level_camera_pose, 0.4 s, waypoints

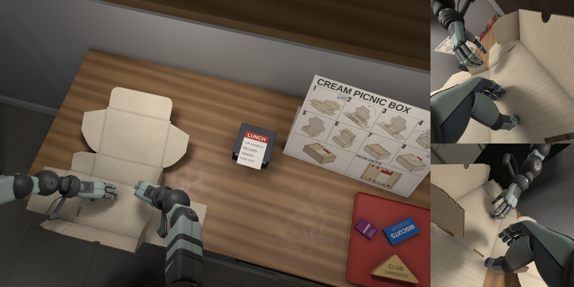R -198 1029 234, -4 99 12, -90 -9 43, 47, tips 13 10 104, 18 69 105, 3 69 106, -11 70 102. L -360 1077 244, 0 100 1, -100 0 -10, 51, tips 13 -9 104, 17 -70 105, 4 -74 105, -11 -76 102. Base. Camera 1952, 0 93 37, 100 0 0
R451757308496599512410491543047t500500500i500500500m500500500r500500500 L410769311500600501400500490051t500500500i500500500m500500500r500500500 B500500500

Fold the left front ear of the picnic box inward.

R436766299499600500416499554045m500499500r501500500 L409772311500600500400500490055t500503500i500497500
